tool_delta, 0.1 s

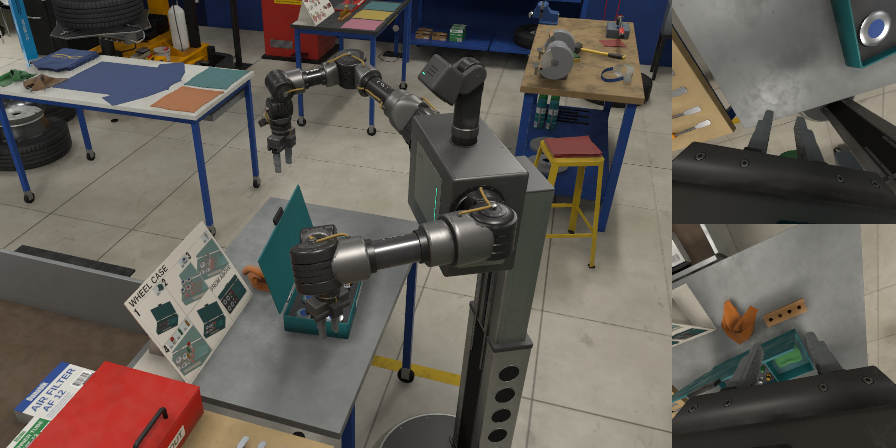R -194 996 1915, 0 100 0, 44 0 90, 60. L -37 1145 1253, 1 100 0, 78 0 62, 30. Base. Camera 2168, -1 54 84, 100 2 0

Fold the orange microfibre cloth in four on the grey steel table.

R500501500500500500500 L500501500 B500500556
